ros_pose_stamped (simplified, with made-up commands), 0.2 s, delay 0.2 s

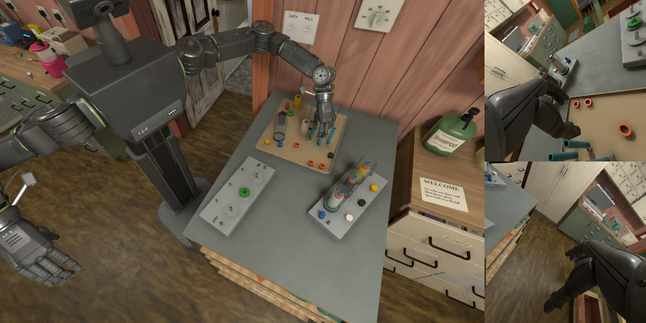R 324 -382 1174, 0 0 -100, 100 0 0, 81, tips 13 -10 103, 18 89 104, 3 90 105, -11 90 102, -24 88 86. L 499 439 1004, 0 -1 -100, -77 64 0, 49, tips 12 -8 105, 20 -70 105, 5 -70 106, -8 -34 55, -18 -33 50. Base. Camera 697 -198 1651, -41 41 -81, 75 67 -4
right_pose: {position: {x: 0.3236, y: -0.3821, z: 1.1737}, orientation: {x: -0.707, y: -0.707, z: 0.001, w: 0.001}}
right_gripper: {position: 0.0806}
right_thumb: {thumb_x: 0.0125, thumb_y: -0.0104, thumb_z: 0.1033}
right_index: {index_x: 0.0177, index_y: 0.0890, index_z: 0.1043}
right_middle: {middle_x: 0.0033, middle_y: 0.0896, middle_z: 0.1053}
right_ring: {ring_x: -0.0105, ring_y: 0.0899, ring_z: 0.1022}
right_little: {little_x: -0.0237, little_y: 0.0879, little_z: 0.0858}
left_pose: {position: {x: 0.4987, y: 0.4390, z: 1.0045}, orientation: {x: 0.423, y: -0.906, z: 0.004, w: 0.003}}
left_gripper: {position: 0.0491}
left_thumb: {thumb_x: 0.0123, thumb_y: -0.0083, thumb_z: 0.1048}
left_index: {index_x: 0.0201, index_y: -0.0703, index_z: 0.1053}
left_middle: {middle_x: 0.0054, middle_y: -0.0697, middle_z: 0.1055}
left_ring: {ring_x: -0.0083, ring_y: -0.0336, ring_z: 0.0554}
left_little: {little_x: -0.0176, little_y: -0.0328, little_z: 0.0502}
base: {forward: 0.0000, left: 0.0000, turn_left: 0.000}

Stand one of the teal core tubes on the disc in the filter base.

right_pose: {position: {x: 0.3237, y: -0.3818, z: 1.1738}, orientation: {x: -0.707, y: -0.707, z: 0.001, w: 0.000}}
right_thumb: {thumb_x: 0.0125, thumb_y: -0.0103, thumb_z: 0.1033}
left_pose: {position: {x: 0.5092, y: 0.4927, z: 0.9846}, orientation: {x: 0.423, y: -0.906, z: 0.000, w: 0.001}}
left_gripper: {position: 0.0494}
left_thumb: {thumb_x: 0.0123, thumb_y: -0.0080, thumb_z: 0.1047}
left_index: {index_x: 0.0201, index_y: -0.0705, index_z: 0.1053}
left_middle: {middle_x: 0.0054, middle_y: -0.0699, middle_z: 0.1055}
left_ring: {ring_x: -0.0084, ring_y: -0.0336, ring_z: 0.0554}
left_little: {little_x: -0.0174, little_y: -0.0328, little_z: 0.0503}
base: {forward: 0.0000, left: -0.0001, turn_left: 0.000}
